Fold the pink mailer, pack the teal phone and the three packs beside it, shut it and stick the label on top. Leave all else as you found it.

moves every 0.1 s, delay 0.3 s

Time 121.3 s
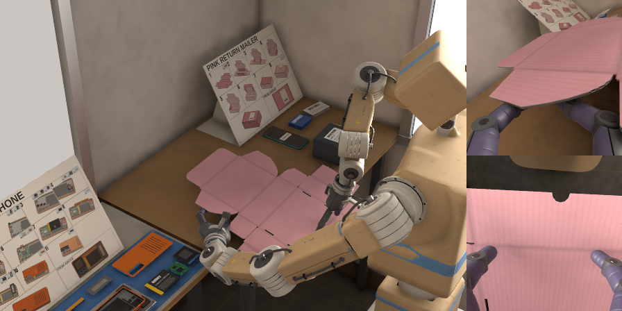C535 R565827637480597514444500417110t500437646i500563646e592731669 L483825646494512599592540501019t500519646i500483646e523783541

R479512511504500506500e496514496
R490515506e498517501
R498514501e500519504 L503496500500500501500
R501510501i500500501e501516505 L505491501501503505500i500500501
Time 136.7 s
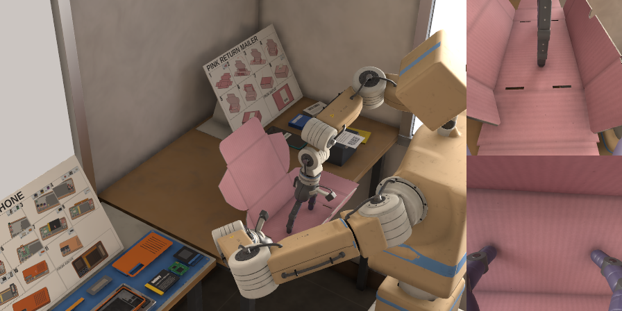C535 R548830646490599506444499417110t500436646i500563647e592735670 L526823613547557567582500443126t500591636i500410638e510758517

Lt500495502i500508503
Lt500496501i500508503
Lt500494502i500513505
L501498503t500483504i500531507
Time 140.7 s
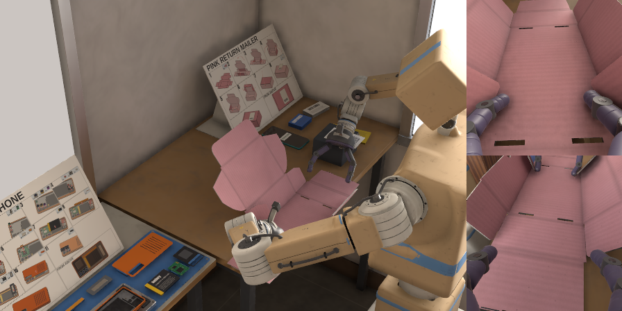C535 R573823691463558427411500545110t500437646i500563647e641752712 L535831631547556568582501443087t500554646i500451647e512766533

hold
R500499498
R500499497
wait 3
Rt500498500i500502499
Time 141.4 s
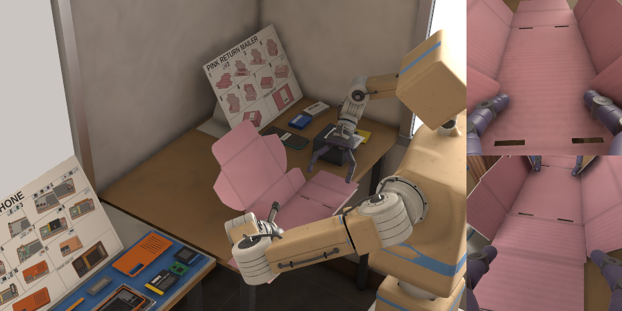C535 R573823691463558427410499545110t500437646i500563647e641753712 L535831631547556568582501443086t500554646i500451647e512766533

Rt500487496i500513496
Rt500476490i500527490
Rt500469484i500534484
Rt500474484i500529484
Ri500517489
Rt500493494
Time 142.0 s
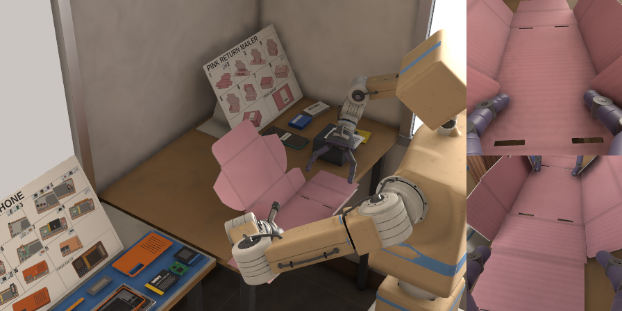C535 R573823691463558427410499545123t500430644i500569645e641753712 L535831631547556568582501443086t500554646i500451647e512766533

hold
hold
R493507496499493499500
R486512492499486499500
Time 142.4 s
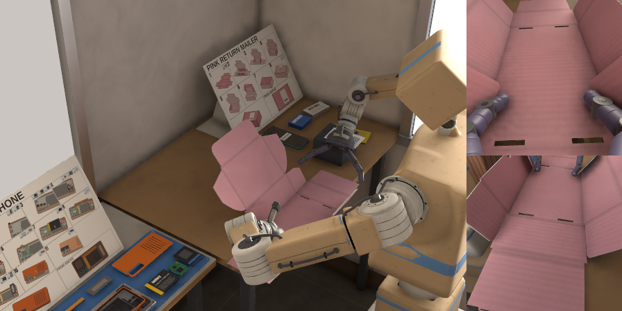C535 R573823691463558427410499545126t500399627i500602629e641753712 L535831631547556568582501443086t500554646i500451647e512766533

R488506483501489501500
R499503474501496501500
R511502473500503500500
R513501477500508500500
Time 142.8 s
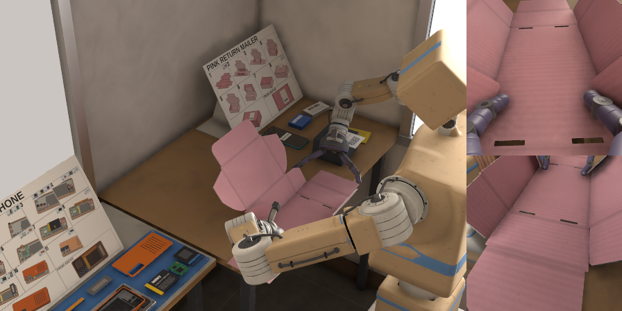C535 R570827688473557423406501533126t500399626i500602629e627753707 L535831632547556568582500443087t500555646i500451647e512766533

R503500483500514500500
R491501487500518500500
R484501484500516500500e522514499
R480500479500512501500e508511497
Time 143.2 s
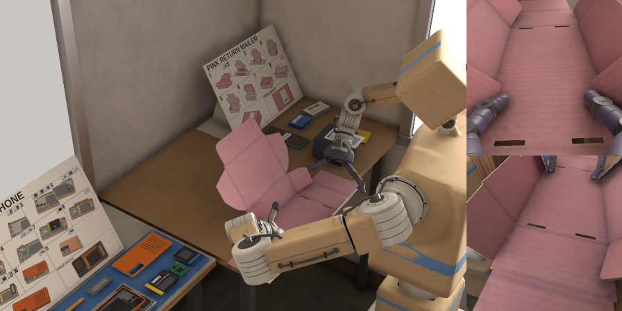C535 R572828678467558425408500540126t500399626i500603628e639758710 L535831631547556568582501443087t500554646i500451647e512766533

R478500475500509501500i500499501
R479500475500506500500
R484499484500499500500
R489499492500494500500
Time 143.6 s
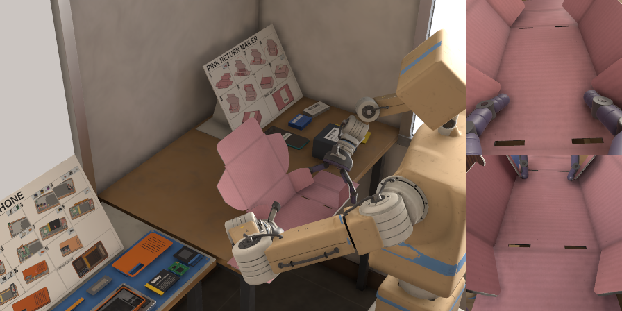C535 R565829671452558434419500559126t500398626i500603628e650764710 L535831631547556568582501443087t500554646i500451647e512766533

R494499496500495500500
hold
hold
R500496496t500504503i500492506
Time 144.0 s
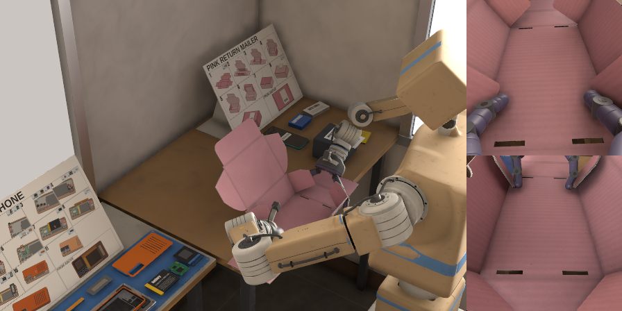C535 R559829666453558433418501558126t500398626i500604627e645767708 L535831632547556568582500443087t500554646i500450647e512766533

R500494496t500513509i500479515
R500493496t500522513i500464520
R500493496t500524513i500459520
R500494495t500522511i500460516
R501496494t500527511i500456510
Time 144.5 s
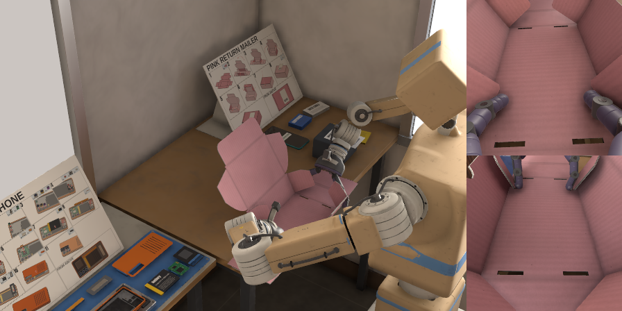C535 R559829666453558433418501558126t500401628i500601630e644766708 L535831632547556568582500443087t500554646i500450647e512766533

R501495494t500525510i500458508
R501495494t500525509
R500494495t500531511i500456509
R500493495t500524509i500469509
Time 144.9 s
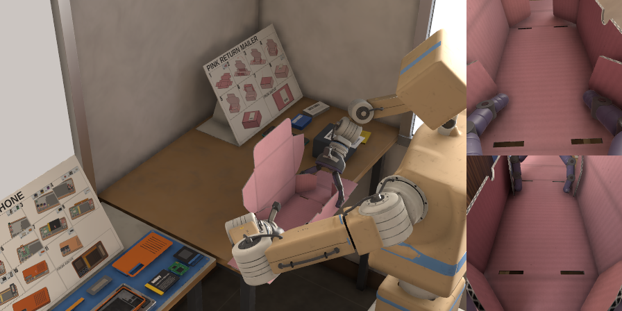C535 R559827667453558434419500558126t500419639i500580642e645765709 L535831631546556568583501444087t500553646i500450648e512766533

R500493495t500516507i500480508
R500493495t500510505i500486507
R499495496t500511505i500481508
R499498496t500509504i500483507 L503508499
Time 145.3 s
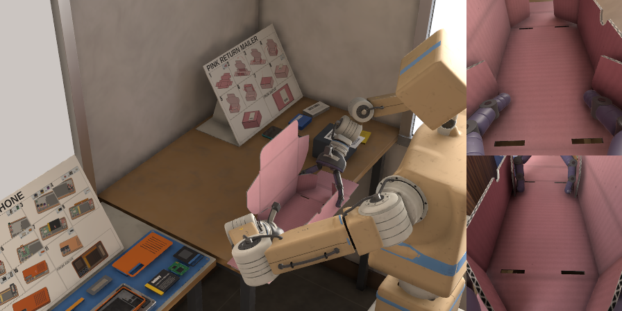C535 R560826667454558433418502558126t500421643i500578643e646765709 L535830631547555569582501443086t500554647i500452649e512766532

Rt500506503i500486506
Rt500504502i500489505
Rt500503501i500491504
Ri500492504
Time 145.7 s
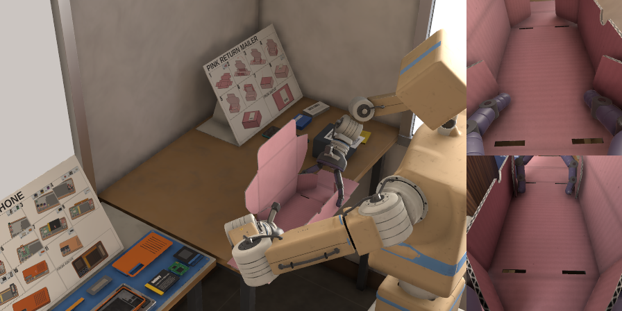C535 R561825667454558433418502558126t500421643i500582642e646765709 L535830631547555569582501443086t500554647i500452648e512766532

R499497496t500502501i500494503
R499497496t500501501i500497502
Rt500499500i500499500
Rt500498499i500501499
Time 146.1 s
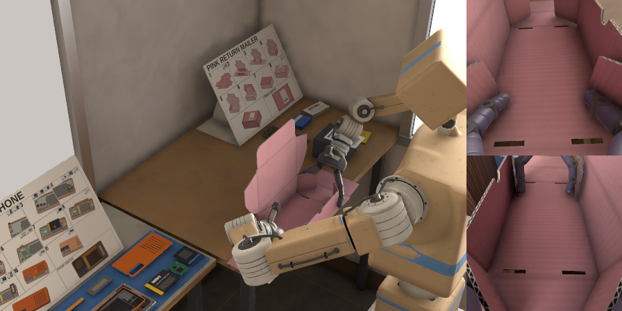C535 R561825667454558433418501558126t500419642i500583642e646765709 L535831631547555569582501443086t500554646i500451648e512766533

Rt500497498i500502498
R499497497501499501500
hold
R500498498t500499499
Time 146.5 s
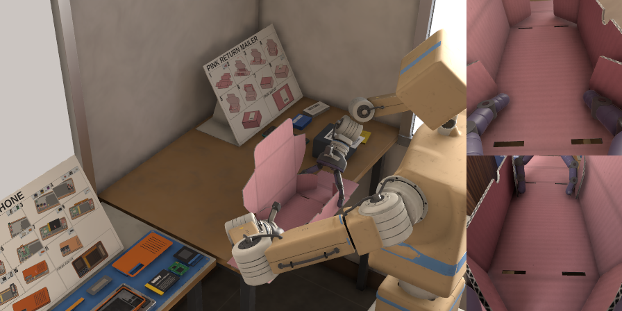C535 R560825666454558433418501557126t500417641i500587640e646765709 L535831631547556568582501443086t500554646i500451647e512766533

hold
Ri500498501
Rt500501500i500497502
hold
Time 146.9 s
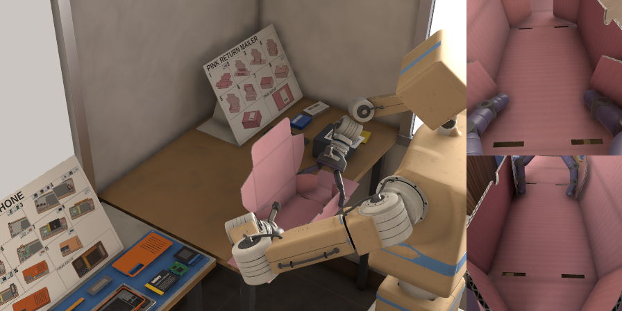C535 R560825666454558433418500557126t500414639i500589637e646765709 L535831631547556568582501443087t500554646i500451647e512766533

Rt500502501i500494503
hold
hold
Ri500496502 Lt500484500i500514499
Lt500473498i500530496
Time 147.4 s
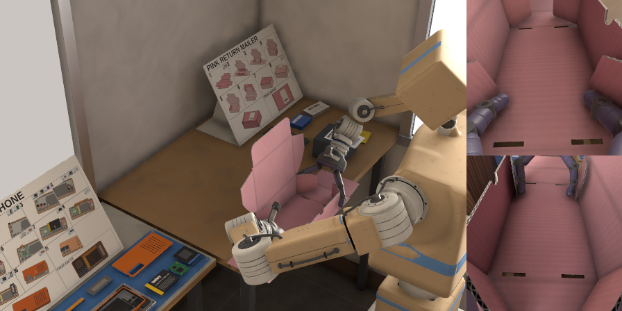C535 R560825666453558433418500557126t500414639i500589638e646765709 L535831631547556568582501443087t500554646i500451647e512766533

Lt500462494i500546489
Lt500463492i500546486
L498502497t500477495i500523493
L495491494t500496500i500494504
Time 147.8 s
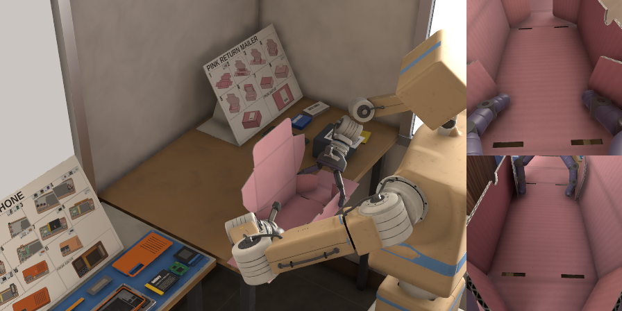C535 R560825666453558433418500557126t500414639i500587638e646765709 L535831631547556568582500443076t500549646i500456647e512766533

L491482488t500513504i500477509
Rt500502501i500499501 L485482476t500519505i500471509
L481487467t500518503i500474505e495484475
L479489464t500507501i500488502
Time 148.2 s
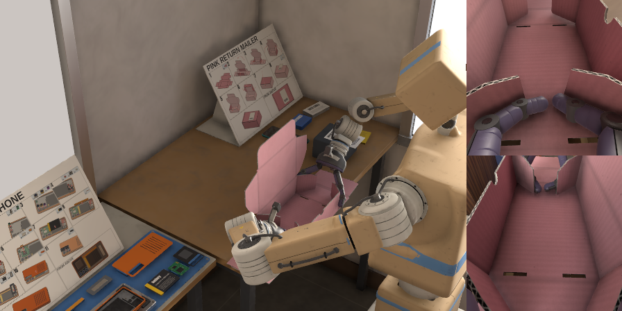C535 R560825666454558433418500557126t500414639i500586639e646765709 L535830630547557567582499443006t500518641i500495638e511765532

L481489465t500509500i500487500
L487487465t500506500i500491500
L493487469
L496489476
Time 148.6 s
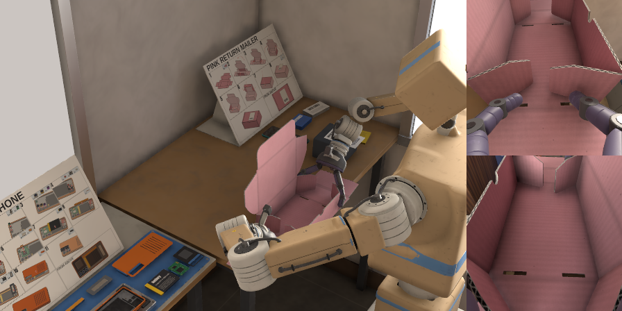C535 R560825666454558433418500557126t500415639i500586639e646765709 L527824618546557568583500444056t500538646i500465647e510759521

L498492485t500501500
L500495493
hold
hold
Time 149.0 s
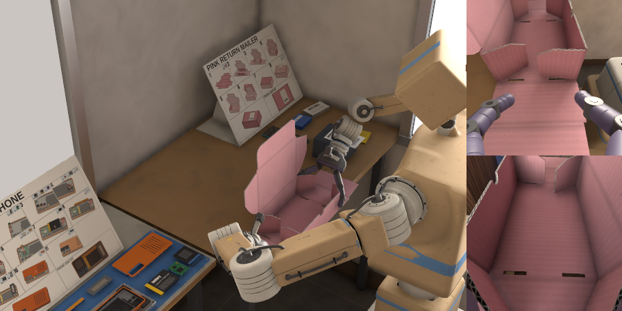C535 R560825666454558433418500557126t500416639i500586639e646765709 L522819605546557568583500444070t500544646i500457647e511754509

hold
Ri500499500
Rt500499500i500501500
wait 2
Ri500499500
